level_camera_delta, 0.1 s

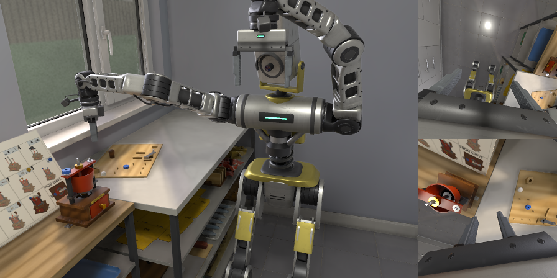R -433 386 1164, 0 100 0, -28 0 96, 42. L 125 139 808, 0 100 0, -93 0 36, 110. Base. Camera 624, -1 33 94, 100 3 0

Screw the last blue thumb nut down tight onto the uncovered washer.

R510503554500495500500 L500500500 B500500500
